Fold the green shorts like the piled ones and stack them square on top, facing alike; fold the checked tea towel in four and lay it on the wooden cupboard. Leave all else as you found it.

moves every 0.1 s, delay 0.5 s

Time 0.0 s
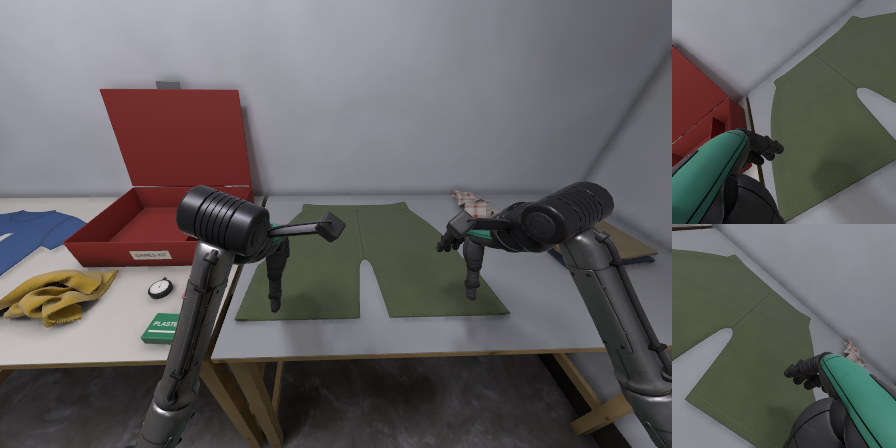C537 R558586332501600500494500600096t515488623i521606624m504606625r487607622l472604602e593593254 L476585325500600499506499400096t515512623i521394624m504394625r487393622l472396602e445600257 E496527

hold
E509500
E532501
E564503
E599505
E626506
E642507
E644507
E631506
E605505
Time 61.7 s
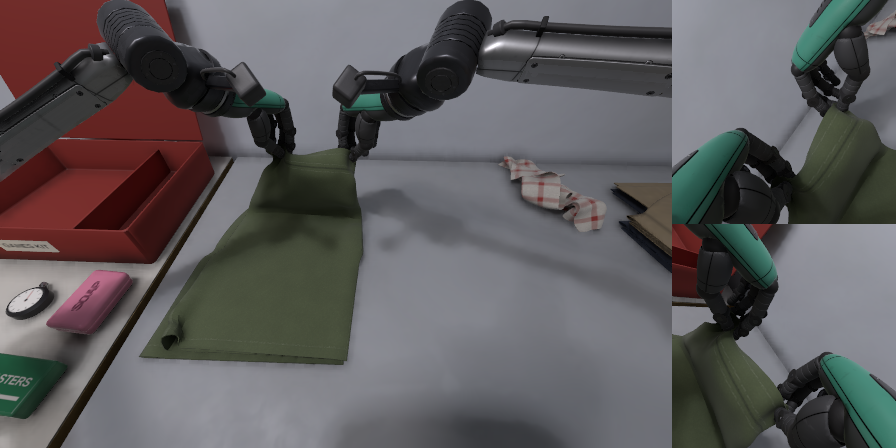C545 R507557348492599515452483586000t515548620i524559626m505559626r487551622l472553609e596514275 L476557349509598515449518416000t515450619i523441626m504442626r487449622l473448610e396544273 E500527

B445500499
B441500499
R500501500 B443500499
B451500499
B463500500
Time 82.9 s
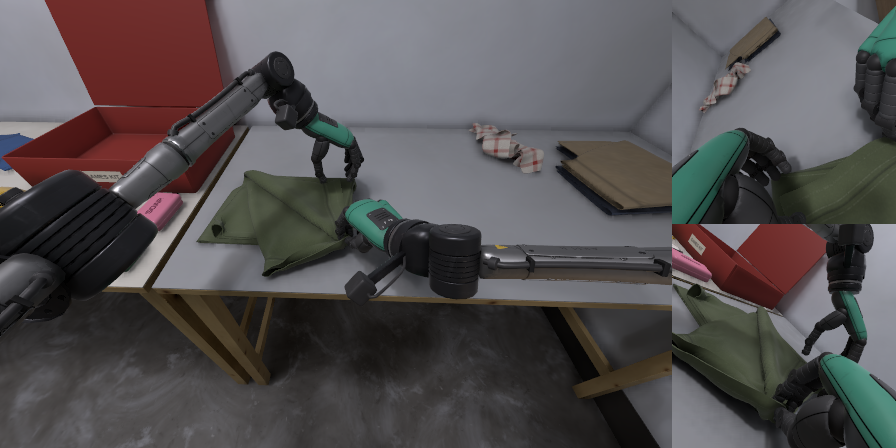C545 R505587327479591537455458579000t515548620i524560626m505559626r487551622l472553609e608536268 L500582365500600500401500484042t515482624i521425625m504424625r488424622l472422609e439545291 E500527

hold
hold
hold
L500500500t500497500i500502500m500503500r500503500l500503500
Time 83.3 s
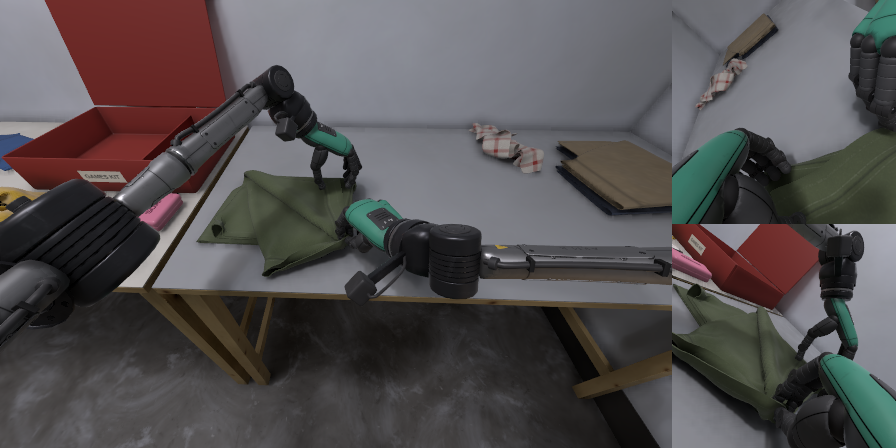C545 R505587327479591537455458579000t515548620i524560626m505559626r487551622l472553609e608536268 L499586365500600500401500484042t515482624i521425625m504424625r488424622l472422609e438547290 E500527

Lt500495500i500504500m500505500r500505500l500505500
Lt500495500
Li500501500m500501500r500505500l500505500
Lt501488497i500505499m500503499r500505500l500504500
Lt500498499i500500501m500501500r500502500l500501500
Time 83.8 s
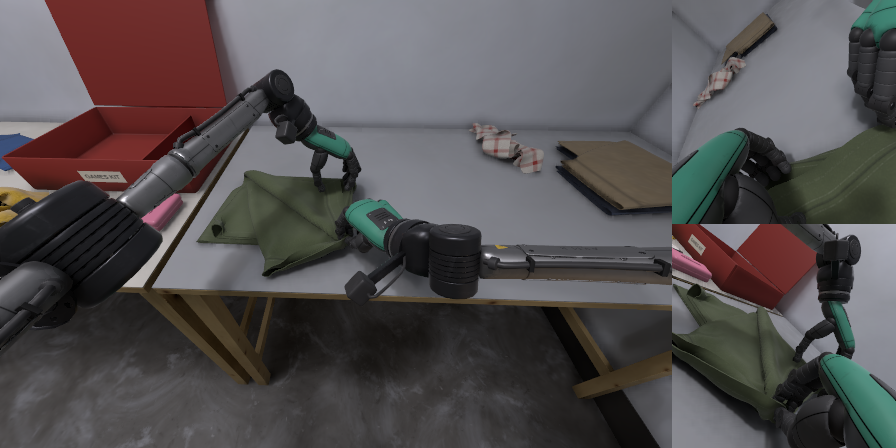C545 R505587327479591537455458579000t515548620i524560626m505559626r487551622l472553609e608536268 L499587365500600499401500484041t515482624i521426625m504425625r488425622l472423609e439547291 E500527

Lt501491498i500504499m500503499r500503500l500503500
Lt499504502i500500501m500501501
Lt499501501i500504500m500504500
Lt499501502m500504501
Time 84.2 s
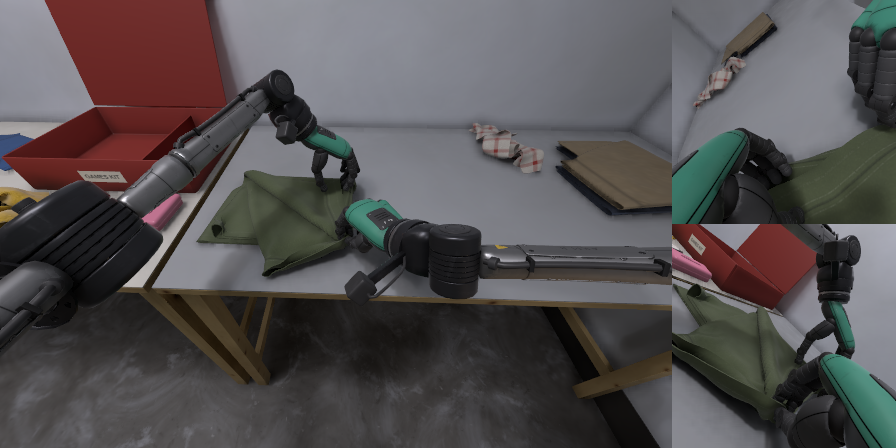C545 R505587327479591537455458579000t516548620i524560626m505559626r487551622l472553609e608536268 L499587365500600499401500484026t516472623i521431625m504430625r488432622l472430609e439547291 E500527

Lt501491498i500505499m500502499r500503500l500503500
Lt502476492i499511497m500505498r500504500l500504500
Lt500499500i500503500m500503500r500502500l501503500
Lt499504502i500501501m500503501r500503500l501503500
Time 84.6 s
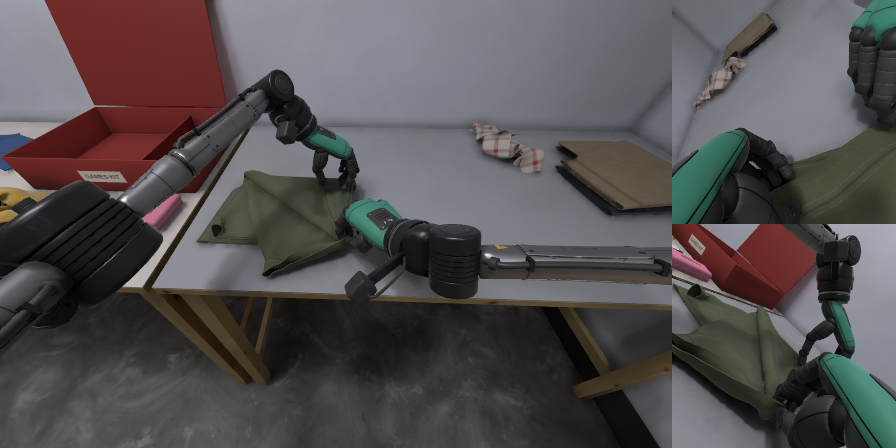C545 R505587327479591537455458579000t516548620i524560626m505559626r487551622l472553609e608536268 L499587365500600499401500484025t515472624i521432625m504432625r488434622l472432609e439547291 E500527

Lt499509504i500499502m500503501
Lt500499500i500501500m500501500r500504500l500504500
Lt501487496i500506498m500503499r500505500l500504500
Lt500498500i500502500m500501500r500503500
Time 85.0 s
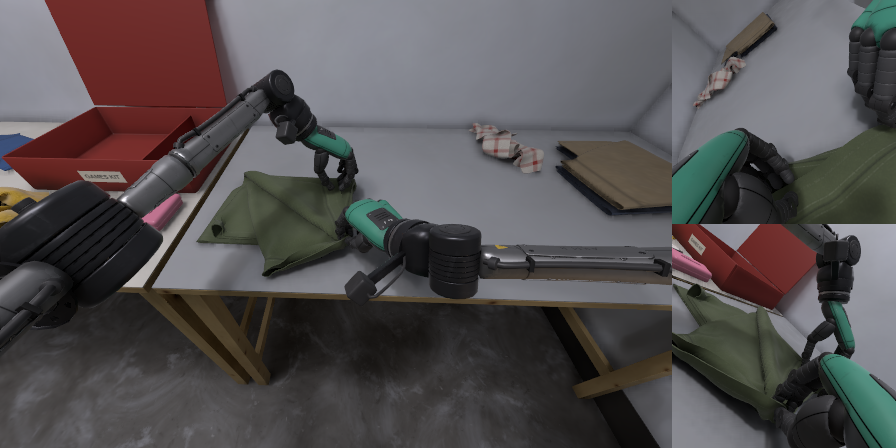C545 R505587327479591537455458579000t516548620i524560626m505559626r487551622l472553609e608536268 L499587365500600499401500484007t516461622i521440624m504437625r488437622l472436609e439547291 E500527

Lt501494498i500504499m500503499r500503500l500503500
Lt499504502i500500501m500503500r500505500l500505500
Lt500501502i500502501m500504501r500505500l500505500
Li500502501m500503501r500506500l500505500
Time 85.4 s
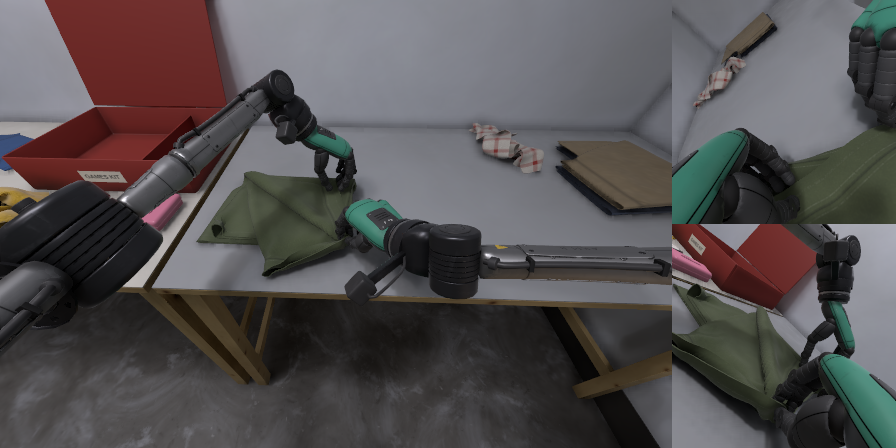C545 R505587327479591537455458579000t516548620i524560626m505559626r487551622l472553609e608536268 L499587365500600499401500484002t516459622i521443624m504440625r488442622l473440609e439547291 E500527

Lt500498501i500504500m500504500r500506500l500505500
Lt500496500i500505500m500505500l500505500
Lt500495500i500505500m500505500
Lt500494500i500506499m500505500
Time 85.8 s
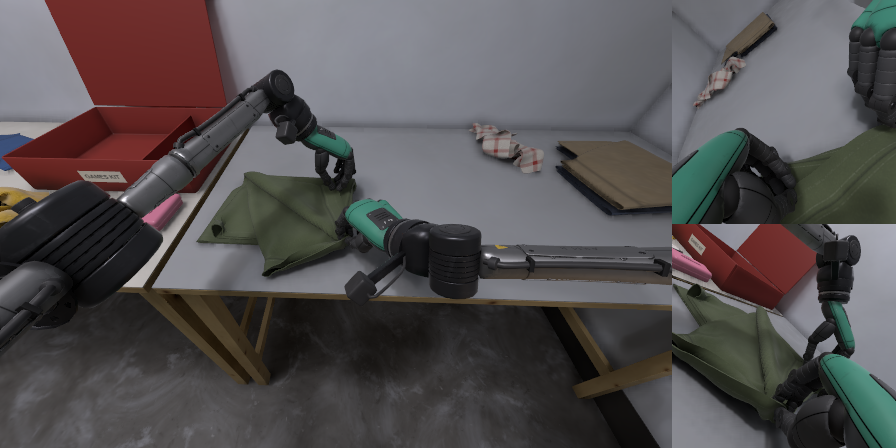C545 R505587327479591537455458579000t516548620i524560626m505559626r487551622l472553609e608536268 L499587365500600499401500484002t515461624i521444625m504443625r488447622l472445609e439547291 E500527

Li500506498m500505499
Lt502482493i499511496m501505498
Lt504464483i497521490m501510495
Lt507454472i496528485m501513493
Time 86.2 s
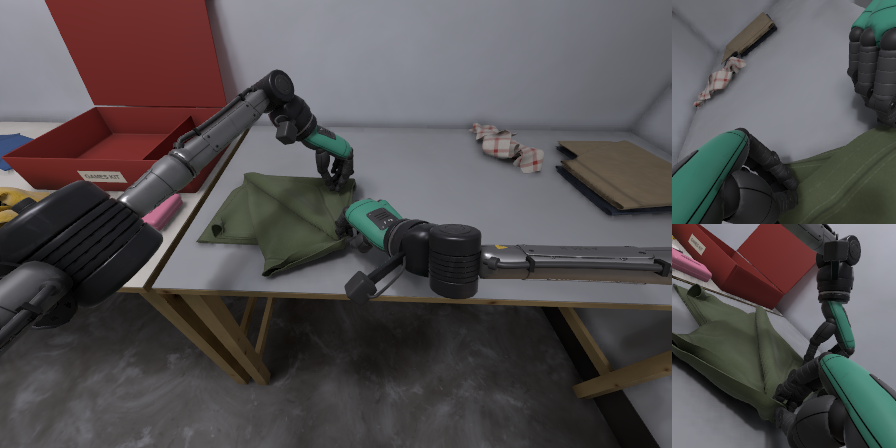C545 R505587327479591537455458579000t516548620i524560626m505559626r487551622l472553609e608536268 L499587365500600499401500484000t515459625i521448626m504449626r488452622l472451609e439547291 E500527

Lt507457474
hold
hold
hold
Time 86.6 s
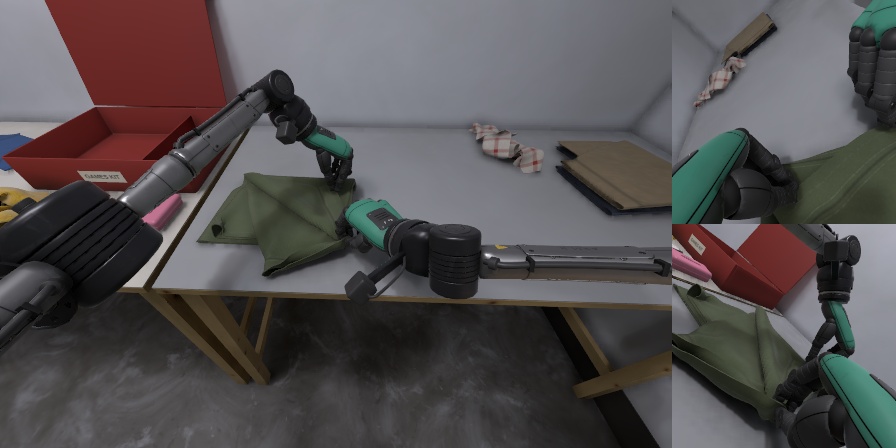C545 R505587327479591537455458579000t516548620i524560626m505559626r487551622l472553609e608536268 L499587365500600499401500484000t514454624i522448626m504453625r488453622l472451609e439547291 E500527

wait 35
L500498499501499500500t507462477i495526487m500511494r500499500l500499500
L499496499501499499500t504481490i497511495m500498499r499491501l498492501
L499495499500499498500t501513500i500490500m499479503r499478501l498479501
L499495500500499498500t501527501i501479500m499474502r499477500l500473500
L500495500501498498500i500479500m499473502r501479499l501482499
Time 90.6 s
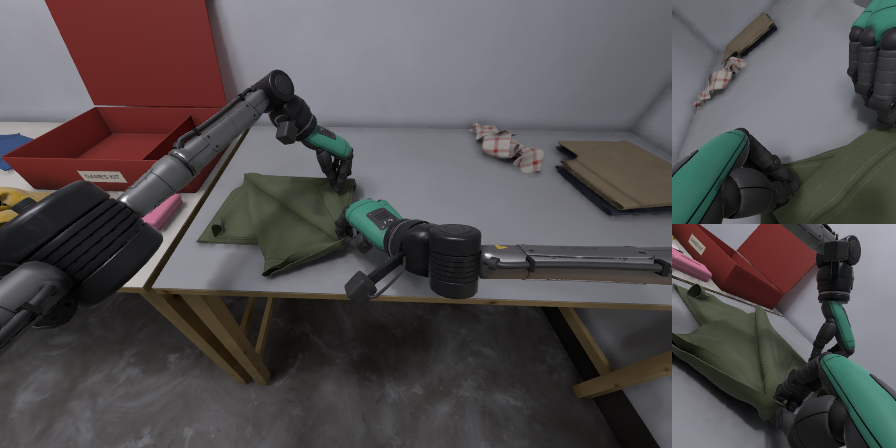C545 R505587327479591537455458579000t516547620i524560626m505558626r487551622l472553609e608536268 L499587365500600499401500484000t514450623i523449626m505453625r488453622l472451609e439547291 E500527

L500495499t500523501i499483499m500487498r501490499l501491499
L499495499500499498500r501495499l501495499
L499496499500499498500i499497499e494498500
L499497500m500499500r500499500
